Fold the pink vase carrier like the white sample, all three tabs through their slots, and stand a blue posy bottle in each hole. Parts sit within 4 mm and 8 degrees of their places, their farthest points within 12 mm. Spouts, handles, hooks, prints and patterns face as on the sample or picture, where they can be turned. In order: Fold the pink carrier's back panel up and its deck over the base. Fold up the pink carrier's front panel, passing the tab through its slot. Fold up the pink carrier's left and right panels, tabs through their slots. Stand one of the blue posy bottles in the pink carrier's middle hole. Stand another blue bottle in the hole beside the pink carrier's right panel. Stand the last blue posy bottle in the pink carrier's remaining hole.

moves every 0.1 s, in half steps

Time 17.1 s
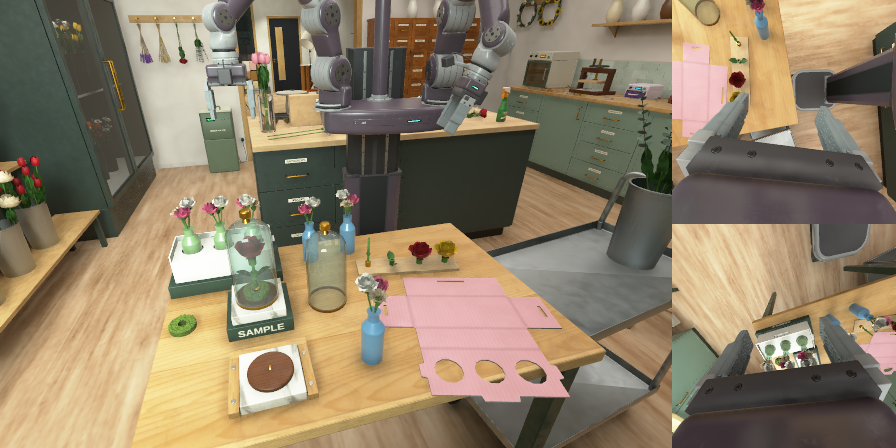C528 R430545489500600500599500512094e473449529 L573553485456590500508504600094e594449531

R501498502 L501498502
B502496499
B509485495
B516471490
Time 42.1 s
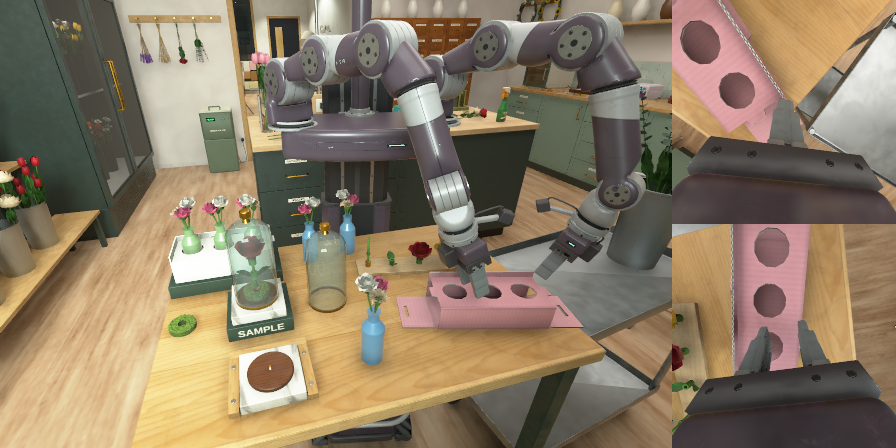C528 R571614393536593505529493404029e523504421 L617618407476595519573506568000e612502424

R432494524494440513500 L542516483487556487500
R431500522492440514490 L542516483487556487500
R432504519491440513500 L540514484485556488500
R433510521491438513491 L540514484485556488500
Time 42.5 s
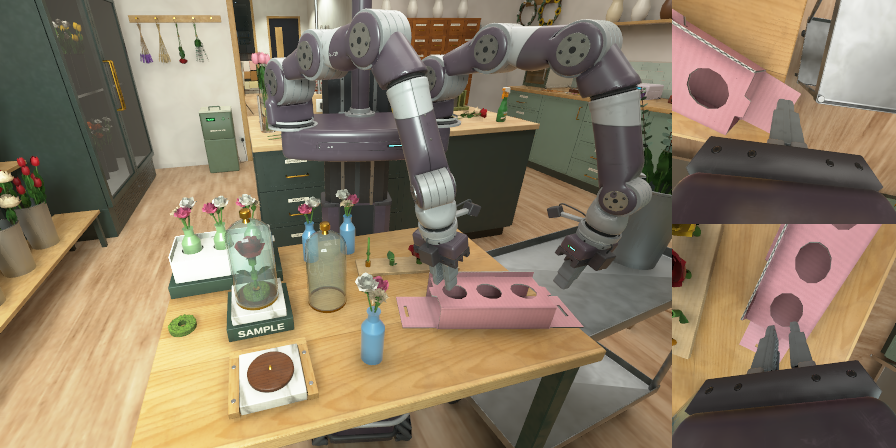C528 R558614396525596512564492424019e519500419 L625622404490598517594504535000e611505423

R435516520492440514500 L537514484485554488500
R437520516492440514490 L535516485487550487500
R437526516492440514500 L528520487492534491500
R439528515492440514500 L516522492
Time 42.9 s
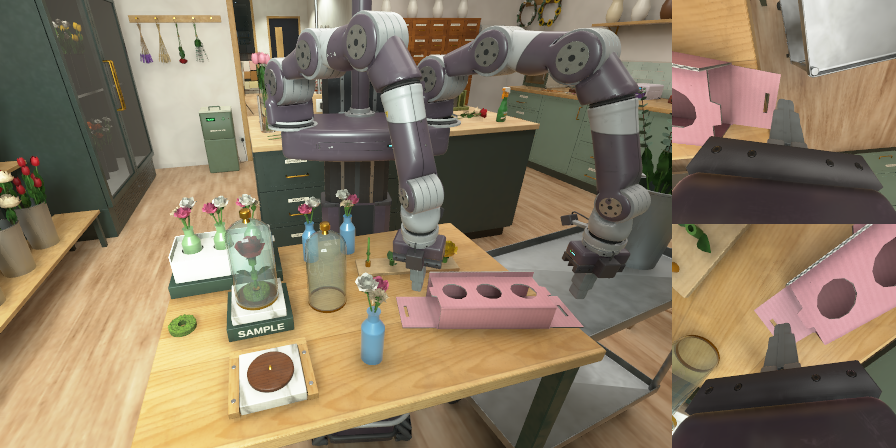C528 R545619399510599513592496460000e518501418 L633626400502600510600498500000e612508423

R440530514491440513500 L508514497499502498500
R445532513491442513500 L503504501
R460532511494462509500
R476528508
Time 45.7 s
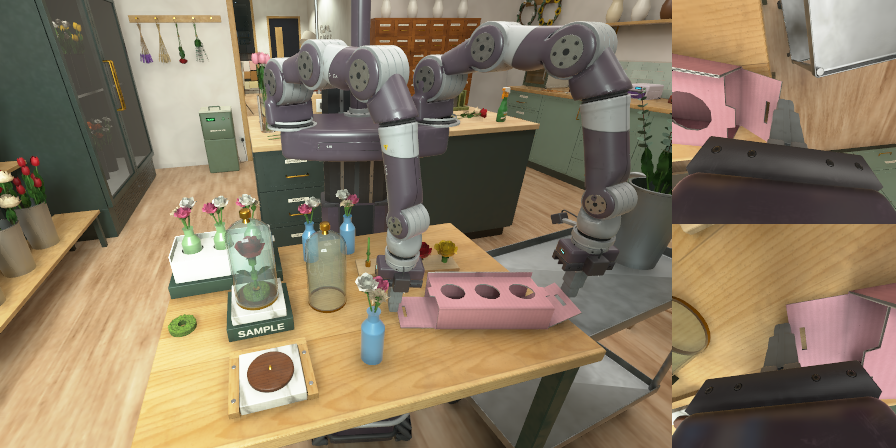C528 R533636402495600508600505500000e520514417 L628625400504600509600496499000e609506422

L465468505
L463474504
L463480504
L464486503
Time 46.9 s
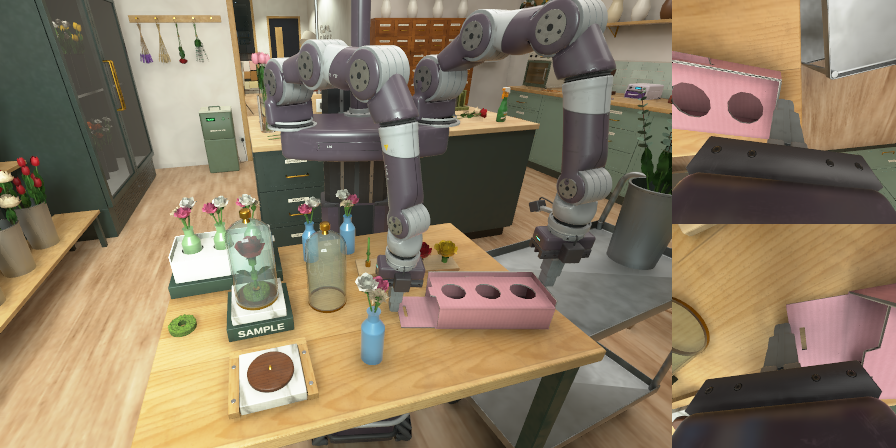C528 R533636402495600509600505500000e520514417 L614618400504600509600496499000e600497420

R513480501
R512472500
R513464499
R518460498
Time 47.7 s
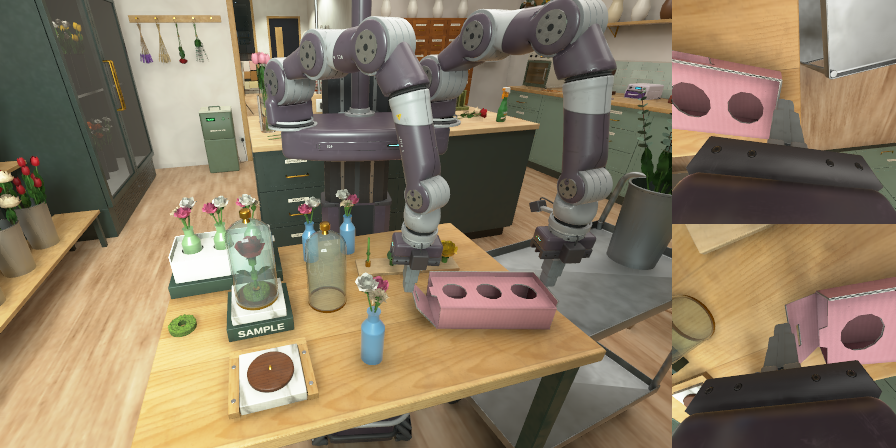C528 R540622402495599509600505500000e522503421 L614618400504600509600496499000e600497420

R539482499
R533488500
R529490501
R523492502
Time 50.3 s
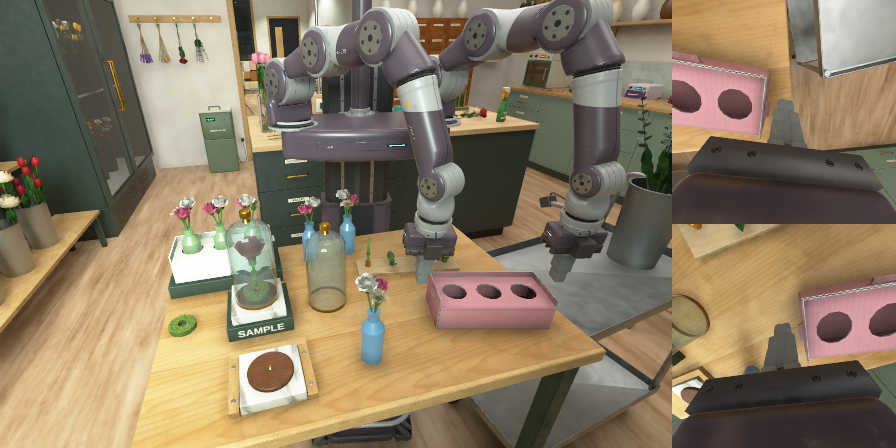C528 R546616402496600509600504500000e524499423 L619615401503600509600497499000e603495422

R490464499500504500500 L485464491498496501500
R471448492504522495500 L462460477501476509500
R454440484507540489510 L441462462506456520500
R444438478509552487508 L429466450506448525500
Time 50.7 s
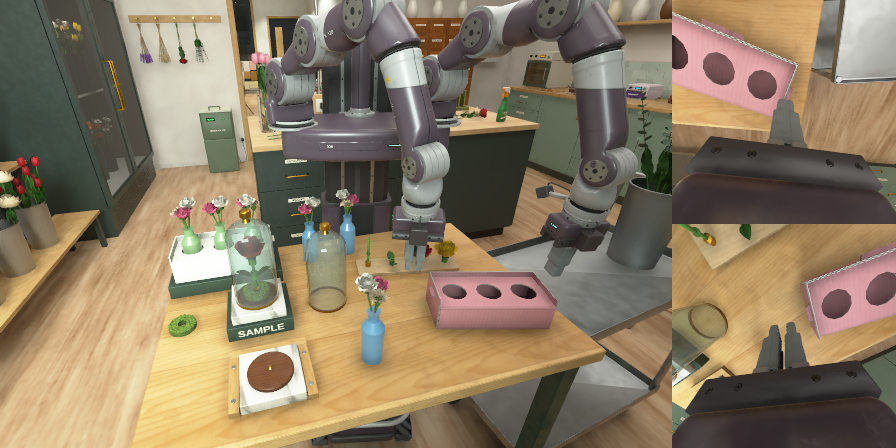C528 R540604399504599512598498479010e516490422 L610606394492599510597506522000e599490421

R442442475509556487511 L427470447504444526511
R442442475509556487500 L426472445505442527500
R442442479509556487520 L427470447504442528510
R438444484509556487500 L427470447503442527500
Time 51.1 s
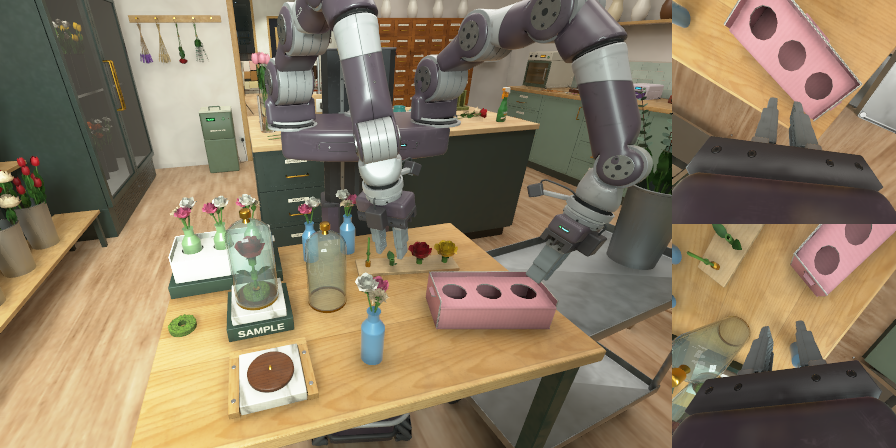C528 R527592393520597513579492439034e501478420 L594600382469595505576522561020e596491419

R436446488510556486514 L428470446505442527510
R432450493510554486500 L427470444505442527500
R430454497509554487514 L428470441503442527510
R427454501509556487500 L430468440503442527500
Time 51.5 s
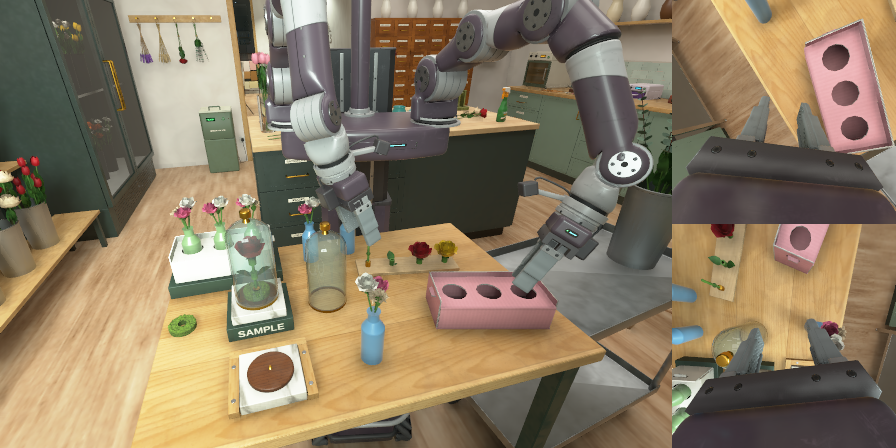C528 R512581391535593508545490411062e485469422 L578594369451587491538531587040e592491417

R424458507509556487514 L431468442503442527510
R426462513509554487500 L432468441504442526500
R425464516510554486500 L432468441505442527510
R422466518510556486500 L432470441504442528500
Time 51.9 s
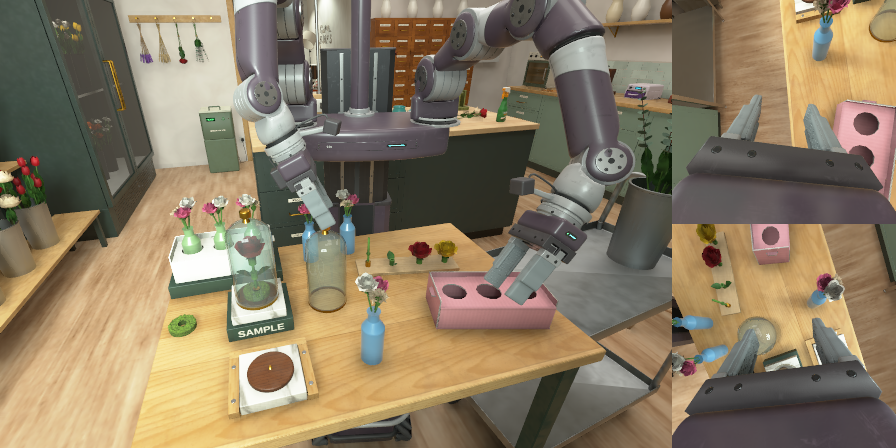C528 R495572393546589496503495400076e471461429 L563587356443577471491530595060e586490416

R427470520509552487500 L435470442503442527510
R444478516506540491500 L440468441504442526500
R462486512506528494500 L440470441504442526506
R481492507503514498500 L440472441504442526500
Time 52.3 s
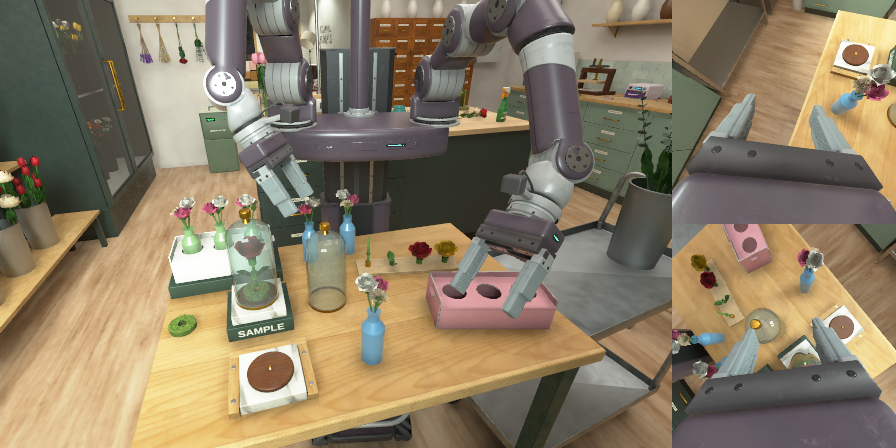C528 R483568396550586487474500403076e462457435 L549581342446567449447520582076e577488415

L442470442504440526500
L443470443503440524500
L444472445503444524500
L456478459503456520500
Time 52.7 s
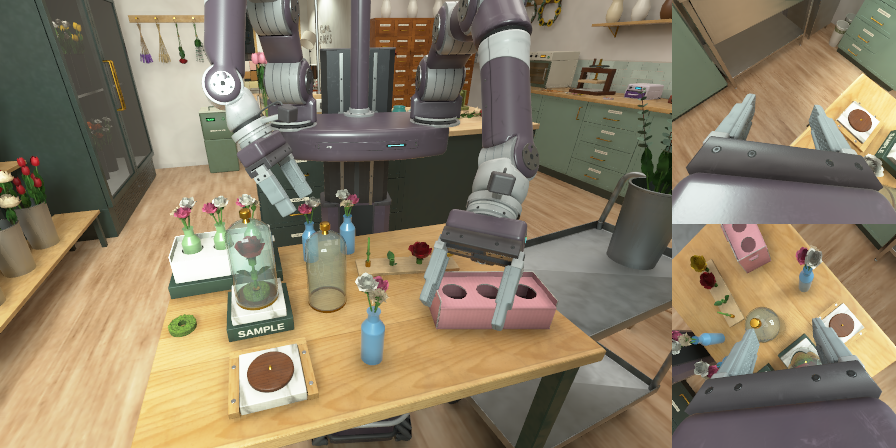C528 R483568396550586487474500403076e461457436 L537575330459560431416504554076e564488415

L470484471501468513500
L486490485500482507500
hold
hold
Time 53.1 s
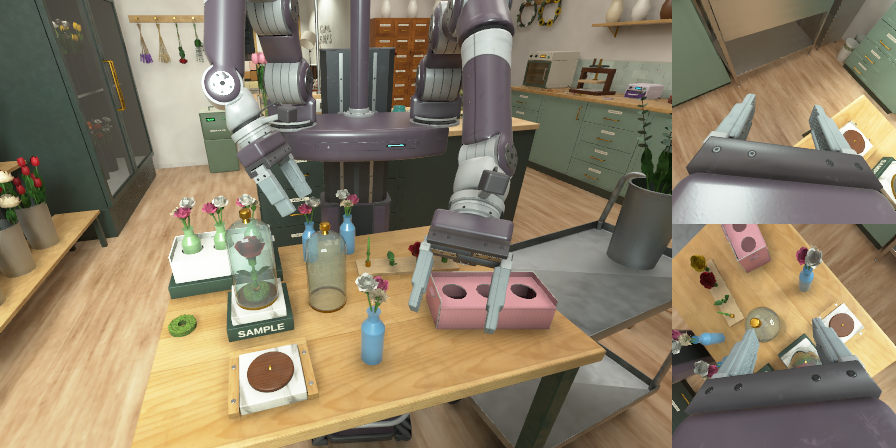C528 R483568396550586487474500403076e461457436 L534574327465559427410500544076e560488415

hold
hold
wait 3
R504500502 L504498502
hold
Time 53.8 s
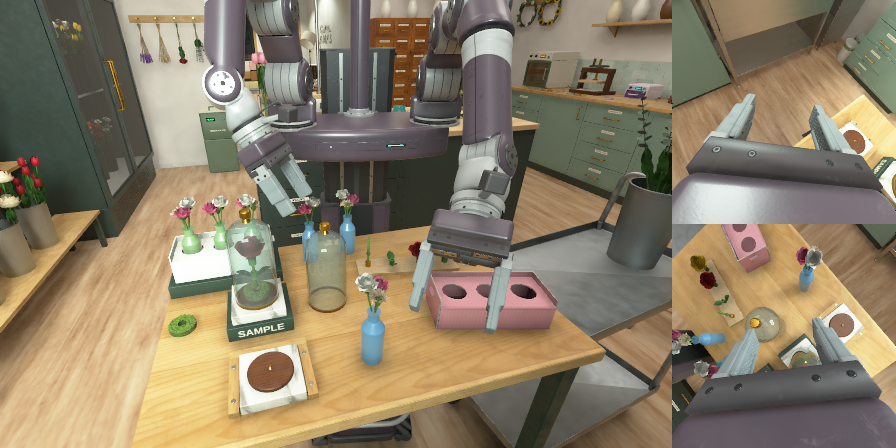C528 R483568396550586487474500403076e461457436 L534574327465559427410500544076e560488415

R502498503
hold
hold
B499500500
B491500498
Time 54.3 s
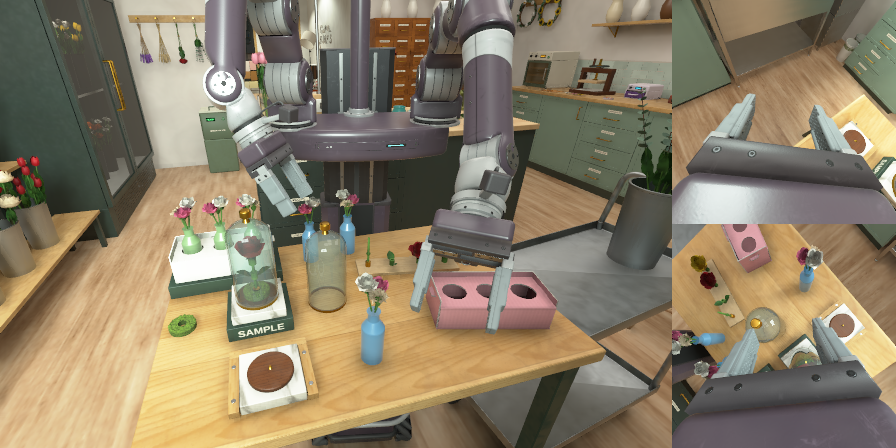C528 R484568396550586487474500403076e461457436 L534574327465559427410500544076e560488415

B477501494
B463502491
B452502489
B446502487
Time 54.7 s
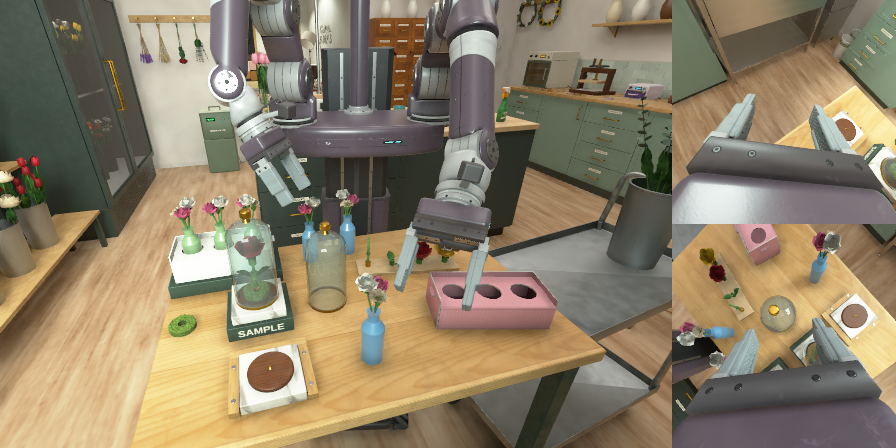C528 R481568412549586486472500404076e460456453 L530574341463559428411500546076e558487430

B447502487
B453502489
B464501491
B479500494
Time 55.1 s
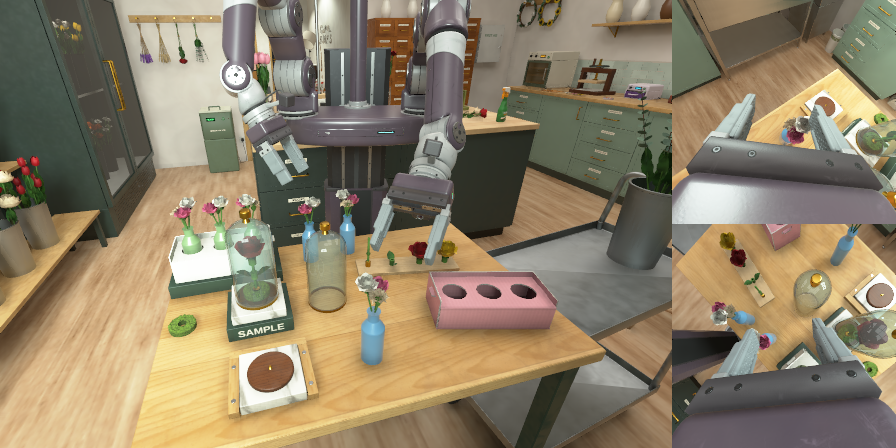C528 R478568435549586483469500405076e458457475 L524573363460559429413500549076e555489448

B491501497
B487505497
B474509495
B464512493
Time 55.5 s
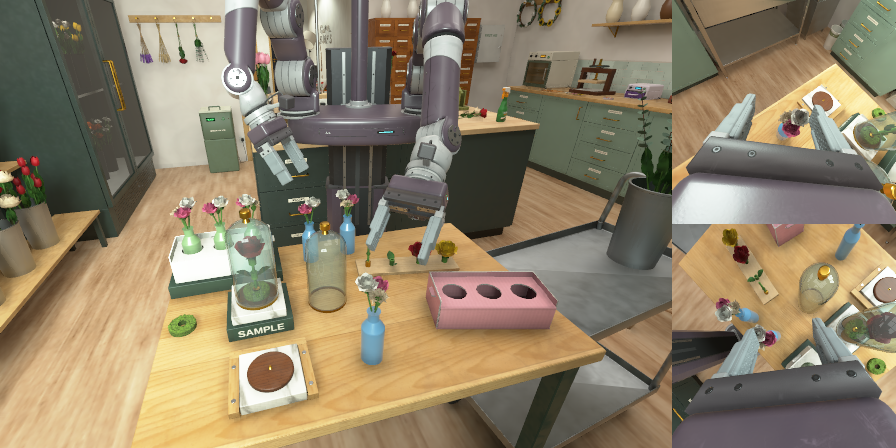C528 R478569439549586484467501405076e459457483 L523576366460560431414500550076e556488455

B462513492
B469511493
B484505496
hold
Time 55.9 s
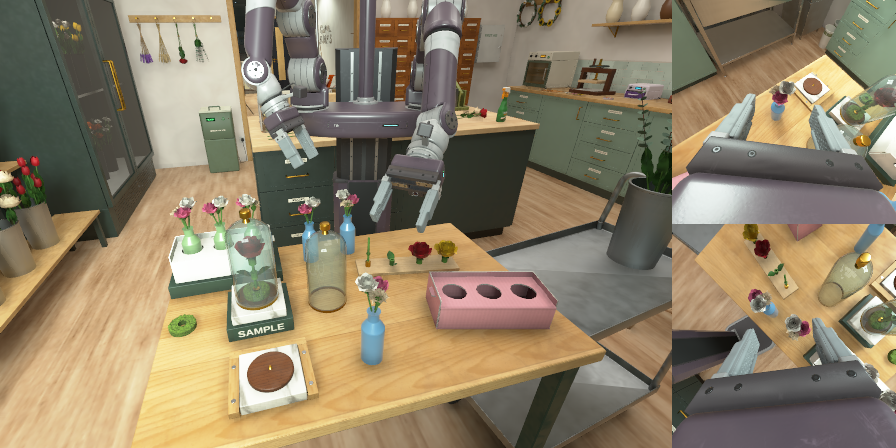C528 R482567459548586481465499406076e463457497 L526571385458558430415500552076e559488468

hold
hold
hold
hold
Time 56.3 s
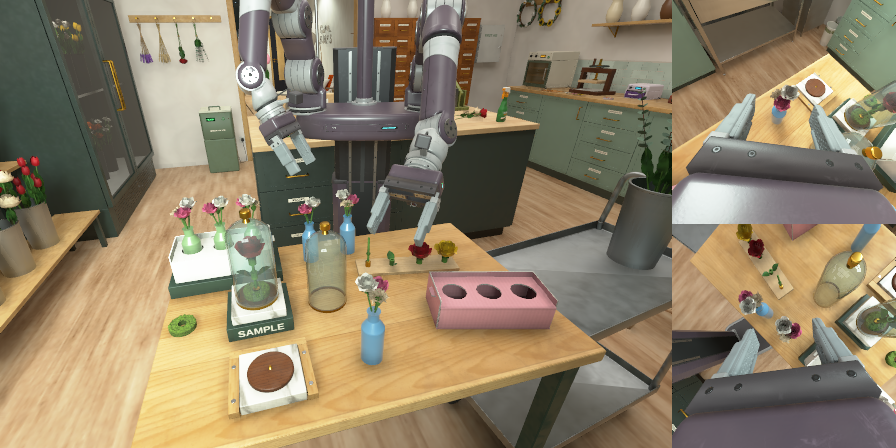C528 R480569453548586483466501406076e462457496 L524575380458559431415500552076e558488467

hold
hold
hold
hold
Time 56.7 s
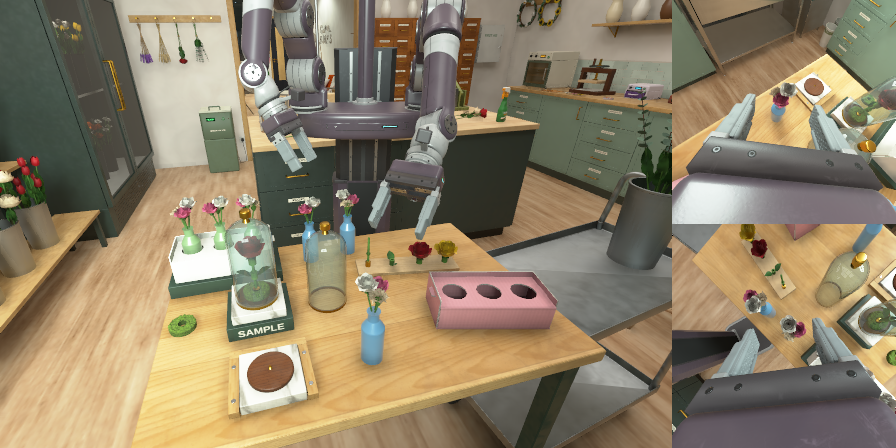C528 R481568455548586482465500406076e463457496 L525574382458559431415500552076e559489467

R484498508498502497500 L500516500
R465502520495506492500 L500536504
R451532524492508484500 L498566504
R447568521491510478500 L497594499
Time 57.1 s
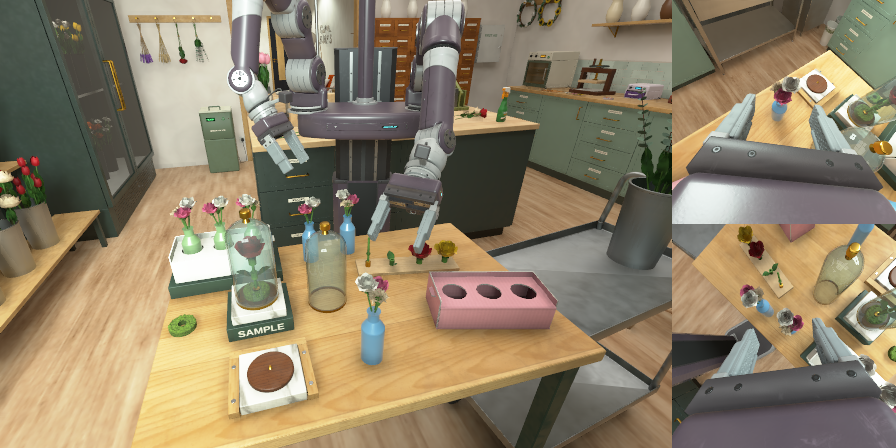C528 R474571458553582478462499407076e455460496 L525582381458559431415500552076e558495465

R462594512490514476500 L496606493
R482608502488514477500 L494602490
R496612500488514477500 L494574490
R503602501489514479500 L495540489
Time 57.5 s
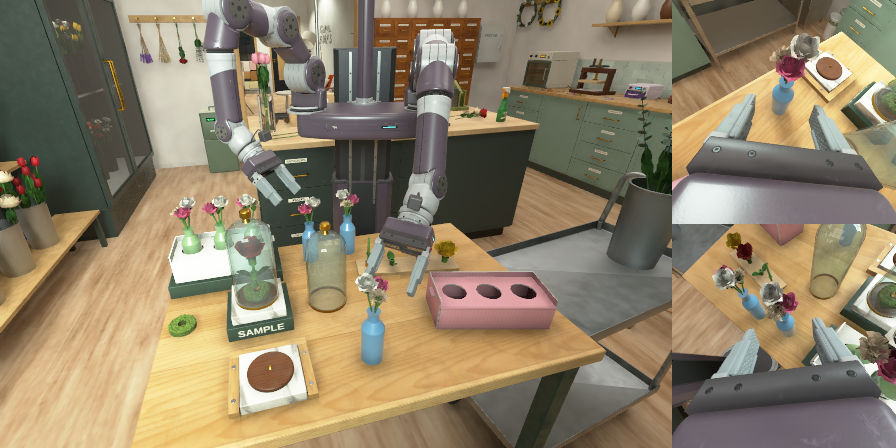C528 R468591459564570468455500411076e436486486 L523602379458559431415500552076e557515461

R511576498493508488500 L497516495
R515544498 L500504500
R513520499
hold
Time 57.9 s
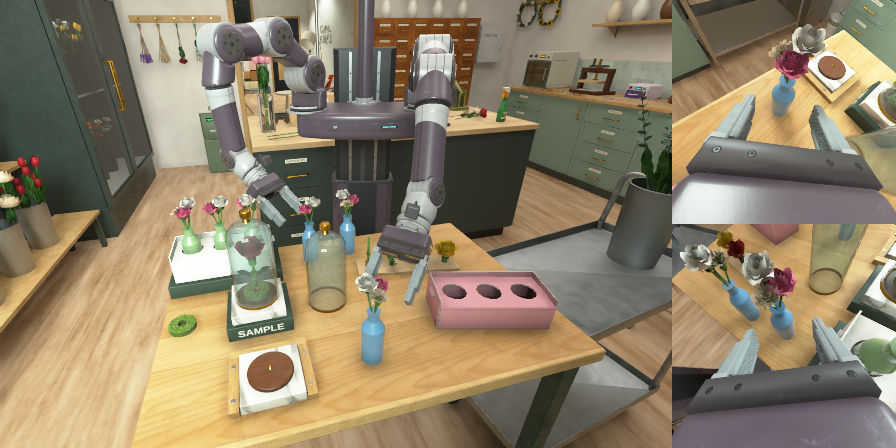C528 R470606458568563462451500413076e432500483 L522606377458559431415500552076e556518460

R503500501
hold
hold
hold
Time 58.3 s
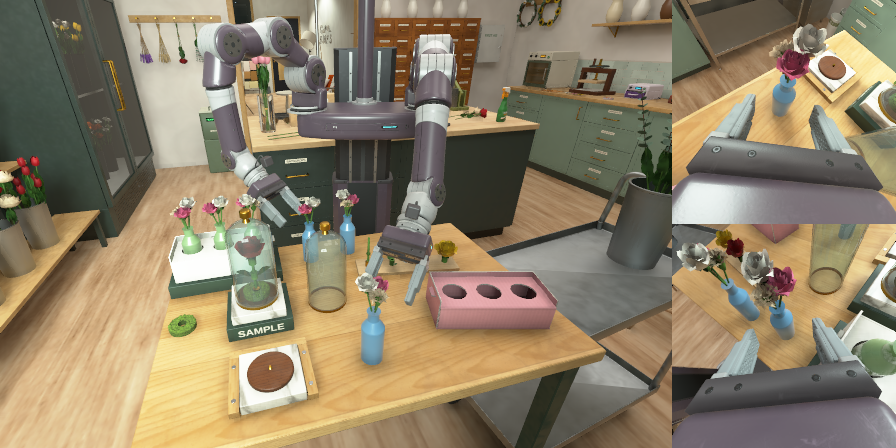C528 R470606458568563462450500413076e432500483 L522606377458559431415500552076e556518460

L495506492500500500497
L486518478500500500494
R503498501 L478528464
L472536456
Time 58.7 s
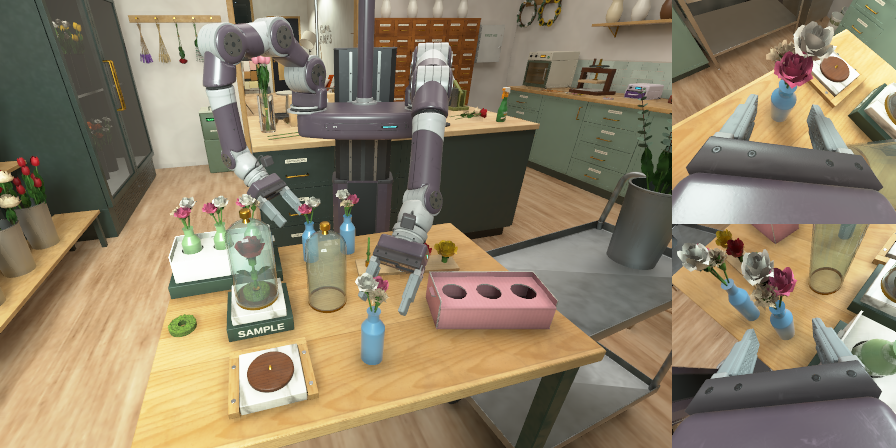C528 R471606458567563462450500413076e433500483 L519610372458559431415500552070e555526459

L476530461
L483520473498498501488
L493508485
L500502496498500501460
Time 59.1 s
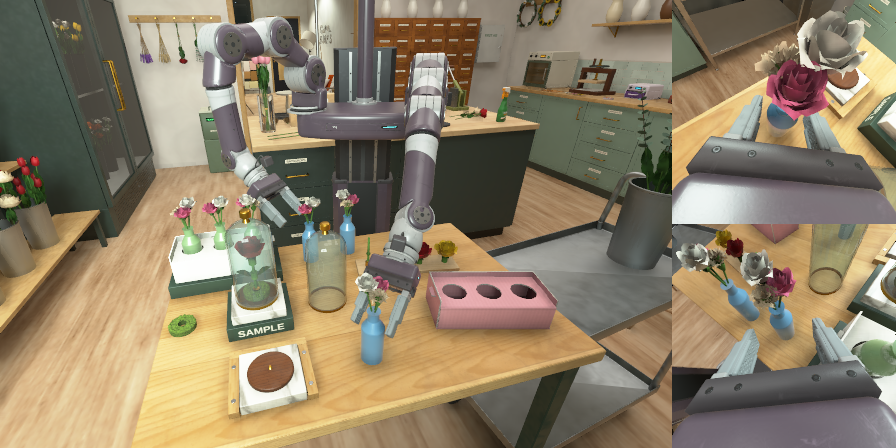C528 R471606458567563462450500413076e433500483 L514615365458559431414500552058e553540460

L501496502498500501460
L502496503500500500490
L502496503500500500490
L502494503500500500490
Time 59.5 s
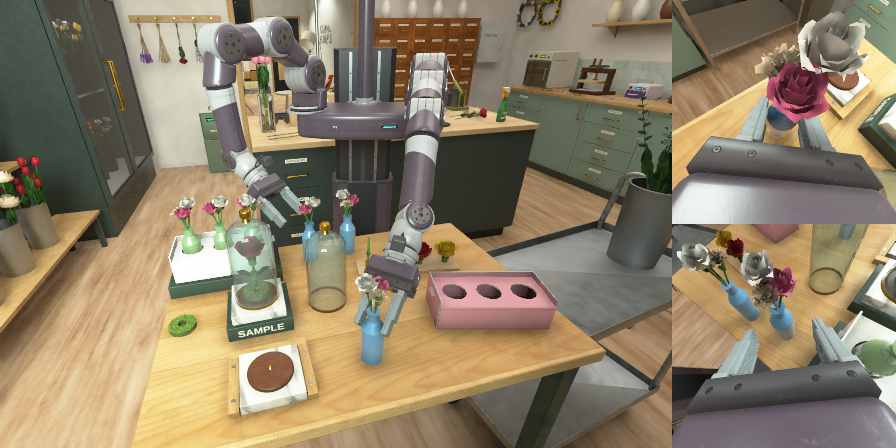C528 R471606458568563462450500413076e433500483 L514615365458559431415500552043e553541460

L502490503
L503482505
L506470506
L511460510
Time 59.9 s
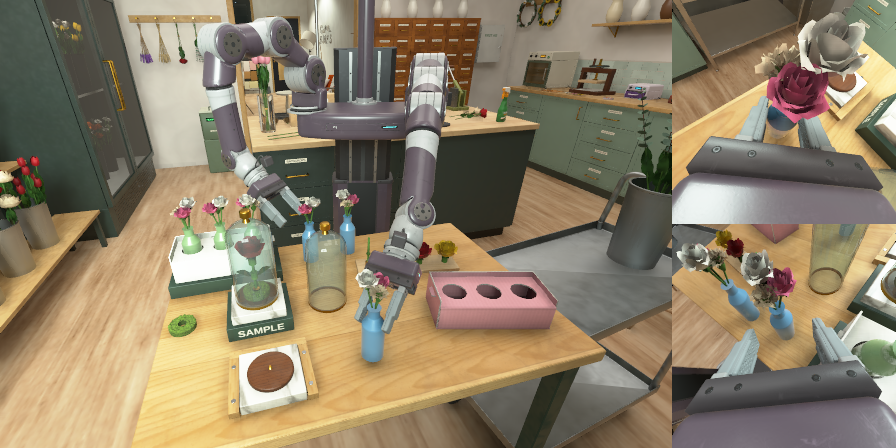C528 R471606458568563462450500413076e433500483 L515612365458559431414500552043e553536459

L534444521
L563436533
L582440541
L591446544
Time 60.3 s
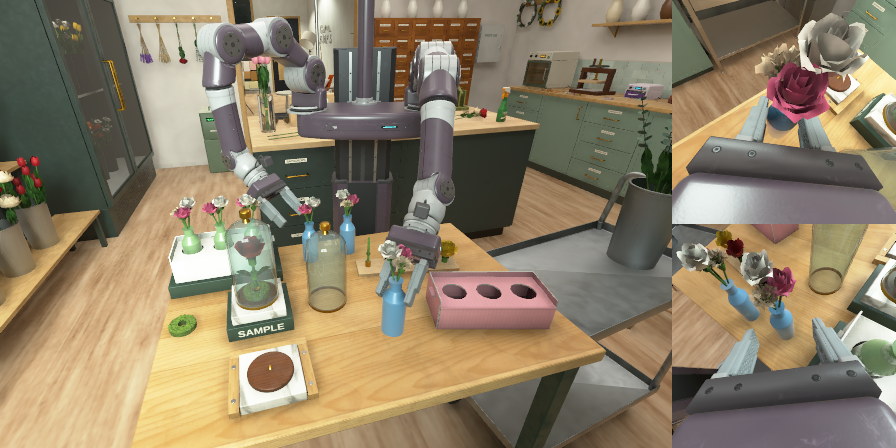C528 R471606458568563462451500413076e433500483 L527600370458559431414500551043e559516458

L592454546
R501498502500502500500 L595460547
L598468547
L600474546
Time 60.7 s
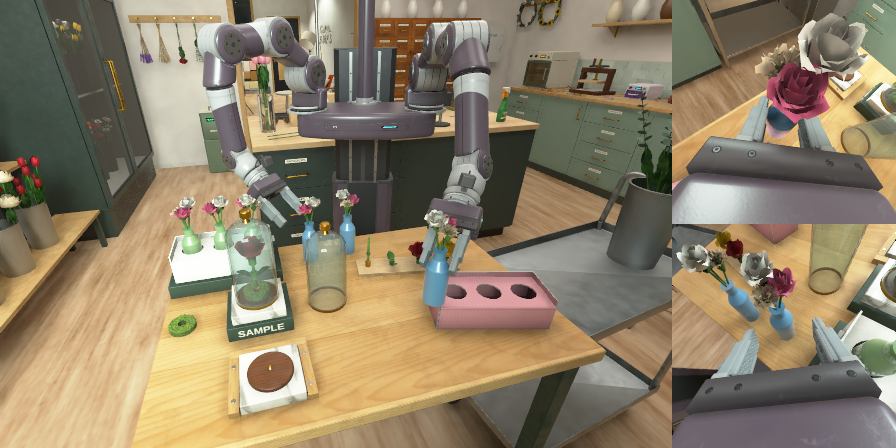C528 R471606458567563461450501414076e432500483 L548592380459559431414500552043e572501461

L601484545
L600492546
L600496546
L590502543501500502500
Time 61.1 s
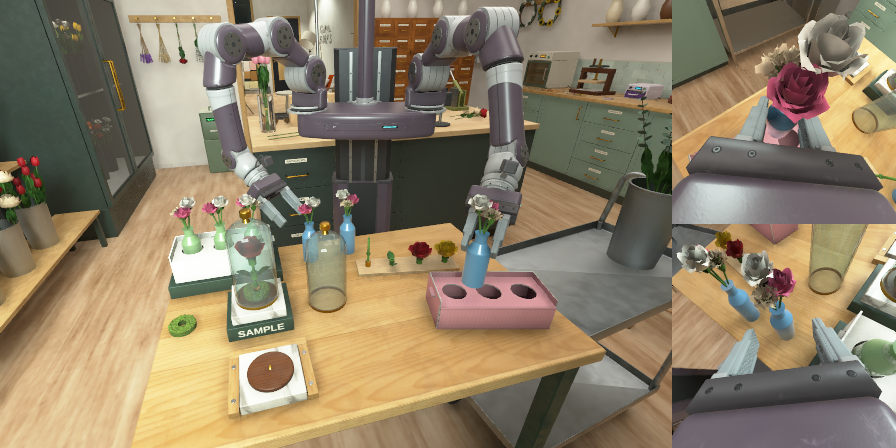C528 R471606458567563461450501414076e432500483 L570590390458559431414501552043e587496465

L565506532
L541508519
L518506510
L505500504
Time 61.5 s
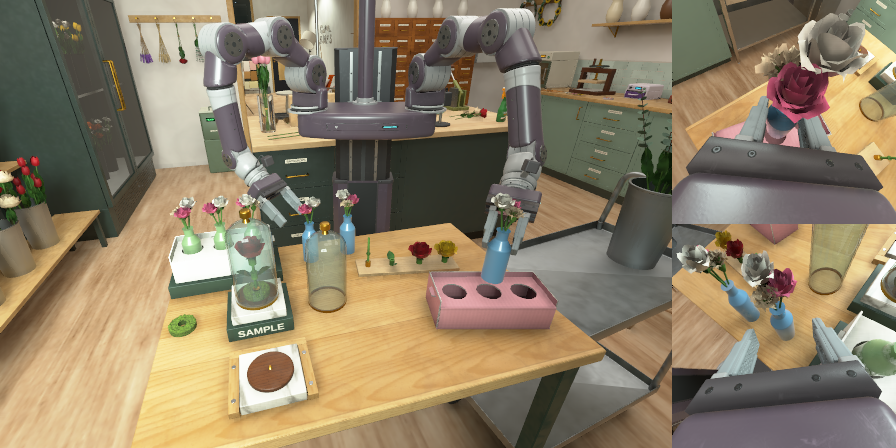C528 R471606458567563461450500414076e432500483 L580591394458559431414500552043e595497467

hold
hold
hold
R509506499 L504506507498500501500
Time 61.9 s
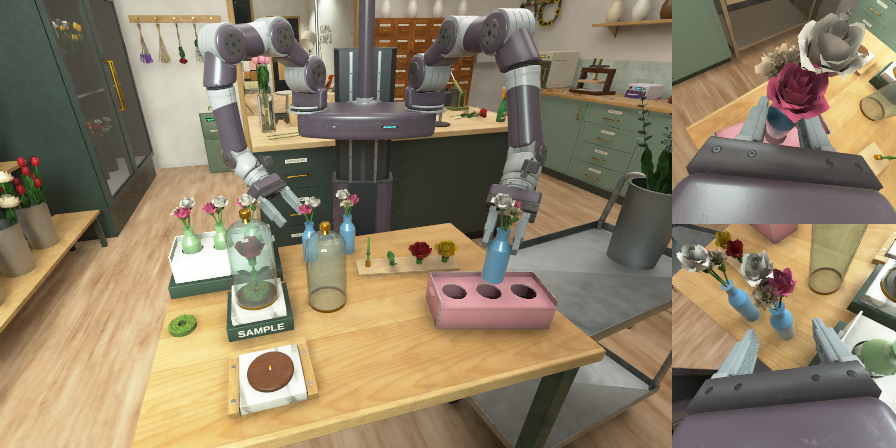C528 R471606458567563461450500414076e432500483 L580591394458559431414500552043e595497467

R517514494498500501496 L508516509
R527522490 L507526507
R535528488500500500493 L502532503
R536530487 L499540503
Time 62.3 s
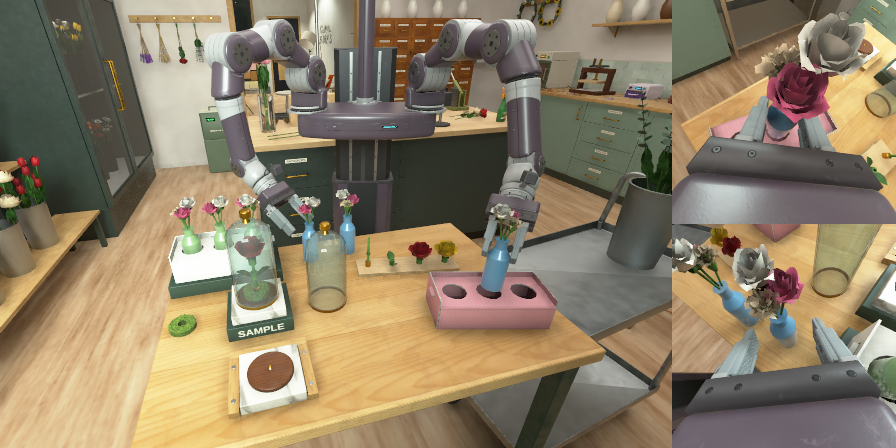C528 R477611455567563461450500413076e437506479 L581597395458559431414500552043e596502466

R535528485 L499548503
R529524489 L499552506
R520516494500500500489 L500552504
R511508498 L500544504
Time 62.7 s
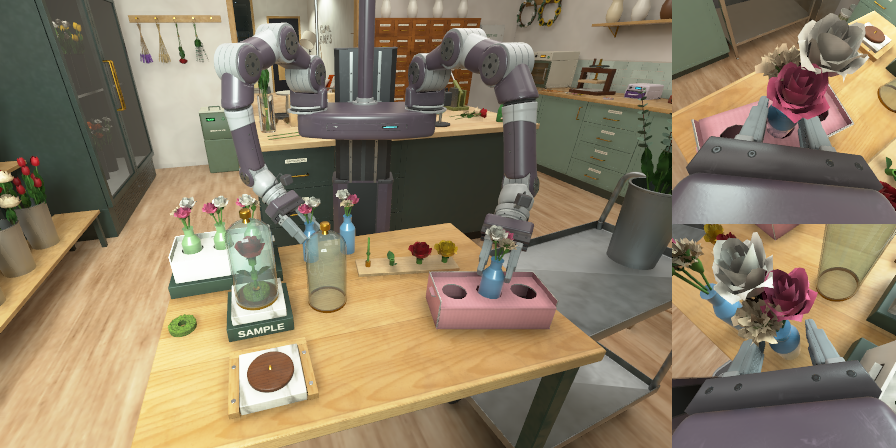C528 R483617452567563462450500413058e443511475 L581611395458559431415499552043e597513464

R504502500500500500460 L500534504
R501498502498500501460 L499522503
R499496503498500501490 L499512503
R499496503499500498490 L499506503
